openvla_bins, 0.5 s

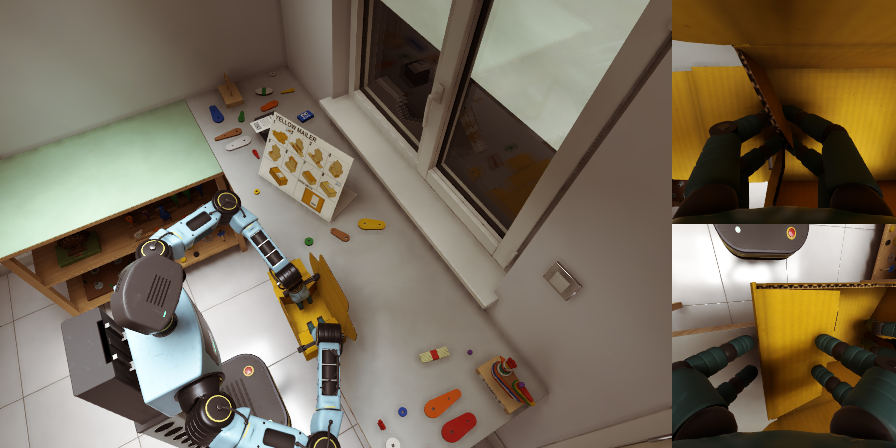R -48 392 1411, -13 33 93, -44 -86 25, 57, tips 18 -36 119, 19 37 119, -19 37 119, -19 -36 119. L -119 275 1540, 15 49 86, 44 75 -50, 0, tips 20 5 130, 19 -10 128, -19 -8 128, -19 7 127. Base. Camera 2197, 0 -56 -83

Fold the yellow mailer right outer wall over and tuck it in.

128 136 138 115 134 124 95 128 132 126 128 120 122 128 120 122 128 136 122 128 125 125 128 128 128 0 128 128 128 128 128 128 128 128 128 128 128 128 128 128 128
